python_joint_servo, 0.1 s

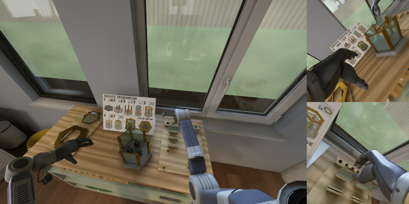R joints -3 29 2 73 -13 -60 18, 634 -216 167, 11 -3 -99, 96 -25 11, 21, tips 15 28 124, 24 65 126, 6 64 126, -10 40 66, -21 39 59. L joints 86 23 -51 84 72 -82 -75, 446 354 174, 26 -22 -94, -72 60 -34, 96, tips 15 12 123, 21 -106 124, 4 -106 125, -13 -107 122, -28 -104 102. Torso joints 732. Base. Camera 118 -7 802, 75 -7 -65, -9 -100 0
right.servo_j([-0.050, 0.502, 0.027, 1.275, -0.235, -1.045, 0.315])
right.gripper.move(0.021)
right.move_thumb(0.015, 0.028, 0.124)
right.move_index(0.024, 0.065, 0.126)
right.move_middle(0.006, 0.064, 0.126)
right.move_ring(-0.010, 0.040, 0.066)
right.move_little(-0.021, 0.039, 0.059)
left.servo_j([1.500, 0.399, -0.890, 1.458, 1.263, -1.424, -1.308])
left.gripper.move(0.096)
left.move_thumb(0.015, 0.012, 0.123)
left.move_index(0.021, -0.106, 0.124)
left.move_middle(0.004, -0.106, 0.125)
left.move_ring(-0.013, -0.107, 0.122)
left.move_little(-0.028, -0.104, 0.102)
torso.move(0.732)
base.move(0.000, 0.000, 0.000)

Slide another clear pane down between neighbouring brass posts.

right.servo_j([-0.049, 0.491, 0.027, 1.244, -0.240, -1.004, 0.325])
right.gripper.move(0.012)
right.move_thumb(0.015, 0.033, 0.124)
right.move_index(0.024, 0.059, 0.125)
right.move_middle(0.006, 0.058, 0.126)
